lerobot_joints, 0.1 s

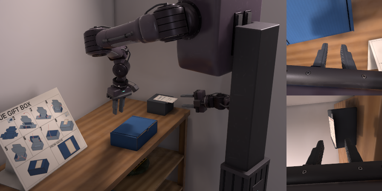R joints 18 46 -96 45 67 8 1, 483 -406 886, 96 20 -17, -17 -3 -99, 43. L joints 73 15 -101 73 -65 -18 145, 518 40 954, 14 0 -99, 3 100 0, 26. Torso joints 927. Base. Camera -709 1177 1642, 64 -68 -35, -73 -68 0
{"right_j1.pos": 17.8, "right_j2.pos": 45.6, "right_j3.pos": -95.9, "right_j4.pos": 44.6, "right_j5.pos": 66.9, "right_j6.pos": 8.3, "right_j7.pos": 0.6, "right_grip.pos": 39, "left_j1.pos": 72.5, "left_j2.pos": 14.7, "left_j3.pos": -101.1, "left_j4.pos": 72.7, "left_j5.pos": -65.3, "left_j6.pos": -18.3, "left_j7.pos": 144.9, "left_grip.pos": 24, "t1.pos": 926.5, "forward.pos": 0.0, "left.pos": 0.0, "turn_left.pos": 0.0}

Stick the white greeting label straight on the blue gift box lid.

{"right_j1.pos": 19.8, "right_j2.pos": 43.6, "right_j3.pos": -97.9, "right_j4.pos": 41.5, "right_j5.pos": 66.4, "right_j6.pos": 7.4, "right_j7.pos": 2.4, "right_grip.pos": 18, "left_j1.pos": 72.5, "left_j2.pos": 14.6, "left_j3.pos": -101.2, "left_j4.pos": 72.5, "left_j5.pos": -65.2, "left_j6.pos": -18.3, "left_j7.pos": 144.7, "left_grip.pos": 24, "t1.pos": 927.3, "forward.pos": 0.0, "left.pos": -0.1, "turn_left.pos": 0.0}
